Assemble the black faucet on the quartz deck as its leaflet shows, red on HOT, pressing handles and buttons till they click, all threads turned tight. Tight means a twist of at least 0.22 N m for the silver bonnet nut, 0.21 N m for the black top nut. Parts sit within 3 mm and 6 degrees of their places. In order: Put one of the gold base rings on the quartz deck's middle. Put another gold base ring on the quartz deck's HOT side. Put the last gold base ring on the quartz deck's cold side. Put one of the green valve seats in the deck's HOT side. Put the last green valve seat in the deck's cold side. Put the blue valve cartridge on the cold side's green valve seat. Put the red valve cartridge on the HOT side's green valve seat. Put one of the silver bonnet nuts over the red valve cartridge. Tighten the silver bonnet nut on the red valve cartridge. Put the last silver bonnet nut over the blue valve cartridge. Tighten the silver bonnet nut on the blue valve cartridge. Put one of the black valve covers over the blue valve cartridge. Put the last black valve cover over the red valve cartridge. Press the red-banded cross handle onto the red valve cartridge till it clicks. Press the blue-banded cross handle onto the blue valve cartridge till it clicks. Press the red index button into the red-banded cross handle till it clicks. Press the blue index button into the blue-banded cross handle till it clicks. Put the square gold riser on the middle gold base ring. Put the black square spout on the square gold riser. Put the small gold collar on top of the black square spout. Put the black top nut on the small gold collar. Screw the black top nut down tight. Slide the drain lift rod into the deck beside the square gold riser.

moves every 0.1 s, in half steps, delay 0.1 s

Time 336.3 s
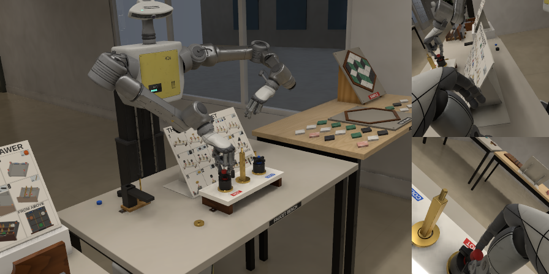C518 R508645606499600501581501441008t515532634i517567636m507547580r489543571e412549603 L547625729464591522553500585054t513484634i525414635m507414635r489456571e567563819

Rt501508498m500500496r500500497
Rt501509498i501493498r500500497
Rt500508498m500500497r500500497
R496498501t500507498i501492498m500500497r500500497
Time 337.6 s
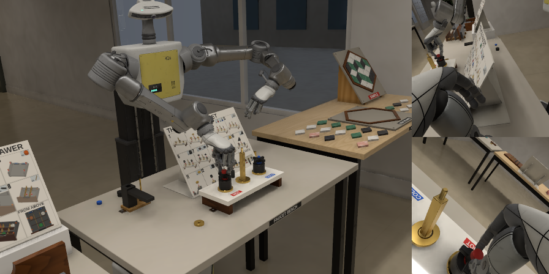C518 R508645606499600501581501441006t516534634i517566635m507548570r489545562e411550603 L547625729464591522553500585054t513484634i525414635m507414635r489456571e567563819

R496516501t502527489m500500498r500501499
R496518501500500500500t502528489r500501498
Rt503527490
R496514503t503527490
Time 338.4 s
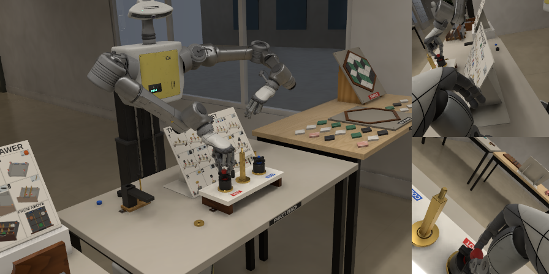C518 R508645606500600500580500441006t516535634i519565635m507549568r489547560e411551603 L547625729464591522553500585054t513484634i525414635m507414635r489456571e567564819

Rt503527490
R498492502t503527490
Rt503527489
Rt503527489
Rt501514496i501485495
Rt500501500i500501500
R496494501t500499500
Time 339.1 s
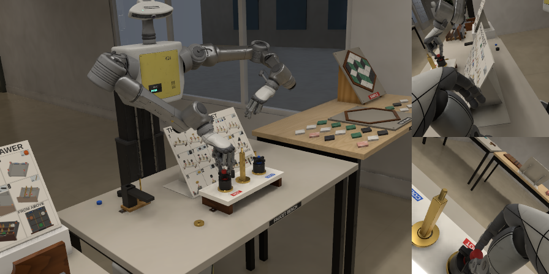C518 R508645606500600500581500441006t516535634i517566636m507549568r489547560e411550603 L547625729464591522553500585054t513484634i525414635m507414635r489456571e567563820

hold
Rt500500499i500500499
Rt500499500
Rt499495500i500504500m500500501r500500501
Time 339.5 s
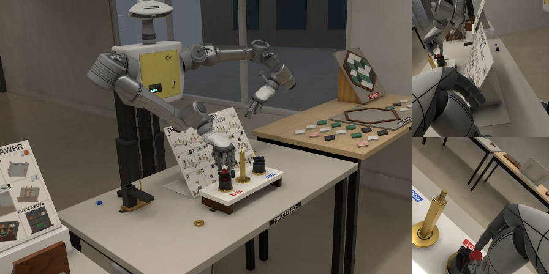C518 R508644606500600500581500441009t516533634i518568636m507549568r489547560e411550603 L547625729464591522553500585054t513484634i525414635m507414635r489456571e567563819

Rt499493500i500508500m500499505r500498505
Rt499495500i499507500m499499506r500497507
Ri499503500m499500506r500497507
Rm499500506r500499506
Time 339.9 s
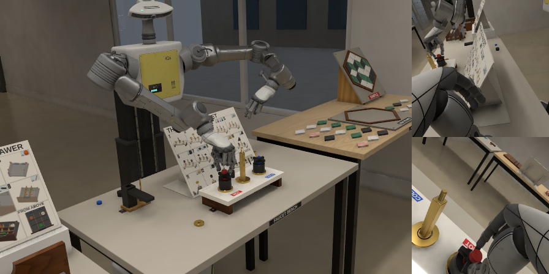C518 R508644606500600500581500441018t515527634i517575635m507548572r489545565e411550603 L547625729464591522553500585054t513484634i525414635m507414635r489456571e567563819

Rm500499505
R498488500m500499504e504486501
R498470500m500499503r500500501e505474503
R487460492m500500502e490470502
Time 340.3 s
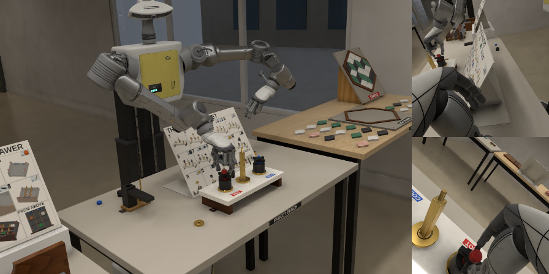C518 R508644606500600500581500441019t515526634i517575636m507547578r489544571e411549603 L547625729464591522553500585054t513484634i525414635m507414635r489456571e567563819

R470462479e469470499
R451470459e453472498
R434474442e437474498
R419478438e425474500
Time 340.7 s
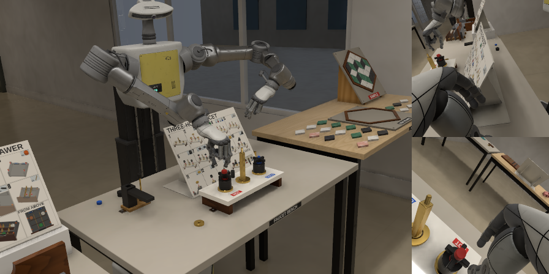C518 R502636602500600500581500441018t515526634i517575636m507547580r489543571e404542603 L547625729464591522553500585054t513484634i525414635m507414635r489456571e567563819

R408480446
R404482461
R397490476
R393494491
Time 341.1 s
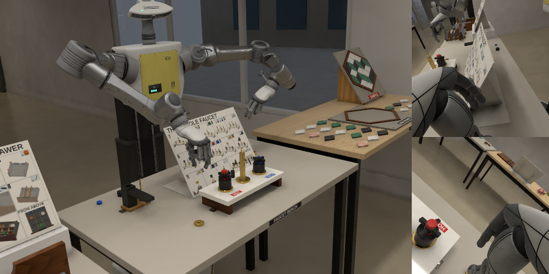C518 R483632590500600500581500441018t515526634i517575636m507547580r489543571e385537603 L547625729464591522553500585054t513484634i525414635m507414635r489456571e567563819

R393496503
R392498511e411490529
R393500513
R395500515
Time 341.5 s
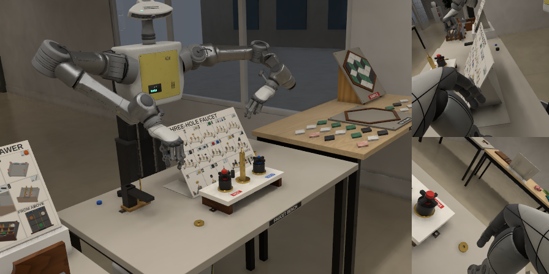C518 R460631590500600500581500441018t515526634i517575636m507547580r489543571e362536609 L546625729464591522553500585054t513484634i525414635m507414635r489456571e567563819

R393500515
R393500515
R393500515
R393500515
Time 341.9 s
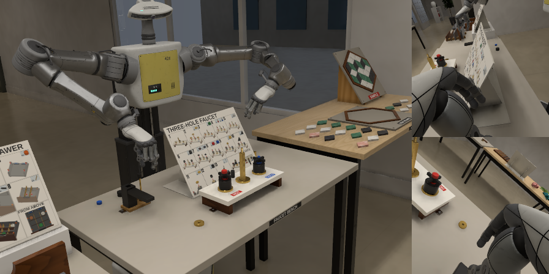C518 R437631593500600500581499441018t515526634i517575636m507547580r489543571e341535620 L546625729464591522553500585054t513484634i525414635m507414635r489456571e567564819

R395500513
R395504515
R396508519
R401520526e455484562
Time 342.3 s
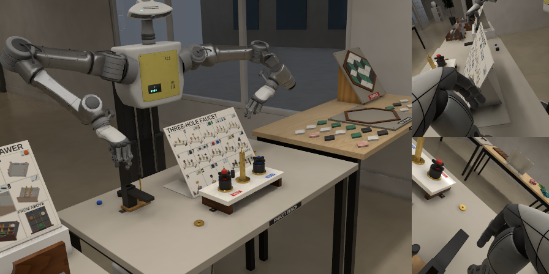C518 R414631596500600500581500441018t515526634i517575636m507547580r489543571e323533636 L546625729464591522553500585054t513484634i525414635m507414635r489456571e567564819

R412536535e471488545
R431546538e480500528
R455544534e490512512
R472538529e494516503
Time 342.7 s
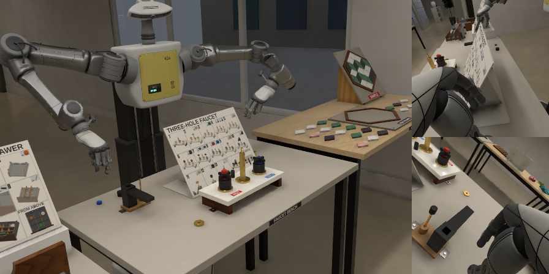C518 R395638603500600500581500441018t515526634i517575636m507547580r489543571e315531648 L546625729464591522553500585054t513484634i525414635m507414635r489456571e567564819

R478536526e499516496
R480536528e506508487
R479540530e516500475
R477542530e523500468
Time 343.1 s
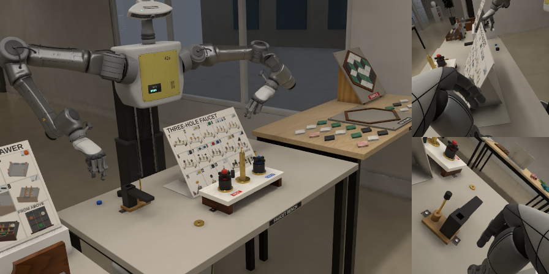C518 R390646609500600500581500441018t515526634i517575636m507547580r489543571e314534648 L546625728464591522553500585054t513484634i525414635m507414635r489456571e567564819

R479544530e523500466
R479546532e529504457
R473558543e540510445
R471560545e541520443
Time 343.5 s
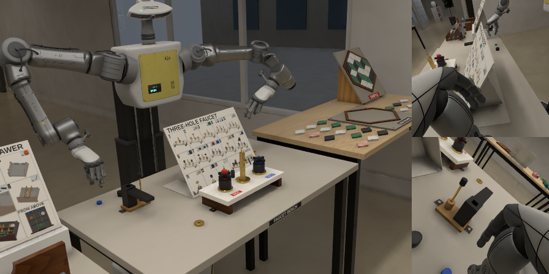C518 R385656616500600500581500441018t515526634i517575636m507547580r489543571e319534641 L546625728464591522553500585054t513484634i525414635m507414635r489456571e567564819

R478548536e528528459
R485528523e518520475
R492512511e508510489
hold
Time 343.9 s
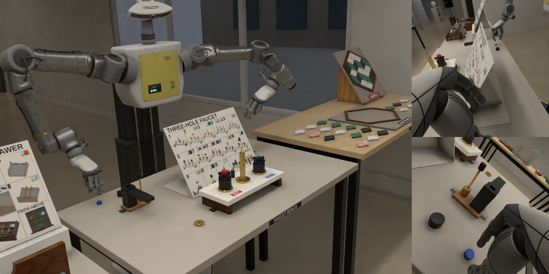C518 R380667623500600500581500441018t515526634i517575636m507547580r489543571e326538632 L546625728464591522553500585054t513484634i525414635m507414635r489456571e567564819

hold
hold
hold
hold
R502498502
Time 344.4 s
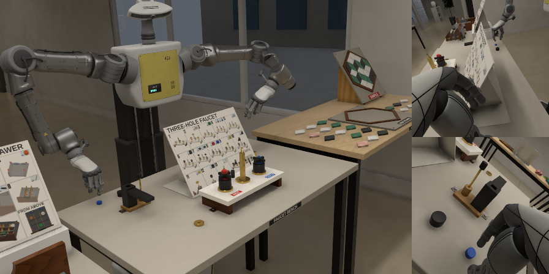C518 R380667623500600500581500441018t515526634i517575636m507547580r489543571e326539632 L546625729464591522553500585054t513484634i525414635m507414635r489456571e567564819

hold
hold
hold
R507514495
R516526487e523528470
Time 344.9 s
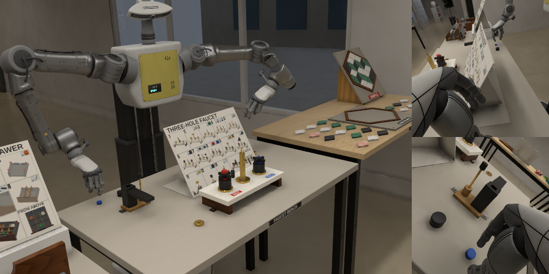C518 R381667623500600500581500441018t515526634i517575636m507547580r489543571e326539632 L546625729464591522553500585054t513484634i525414635m507414635r489456571e567564819

R516530485e518532475
R511528490e513530482
R506524497e512526484
R502520502e512522486
